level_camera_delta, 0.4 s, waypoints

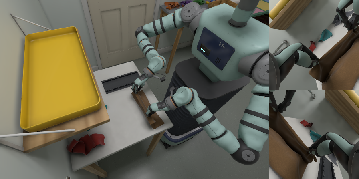R 27 635 454, -23 95 -21, -81 -31 -50, 0, tips 12 33 105, 18 41 105, 4 40 105. L 93 621 308, -31 95 -4, 92 31 26, 0, tips 11 -34 104, 15 -43 105, 3 -41 103. Base. Camera 709, 2 80 59, 100 -3 0

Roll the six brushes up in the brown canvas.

R502500501499499501500t503529485i497481490m500491495 L503501501500500502501t504482492i502513494m500503499
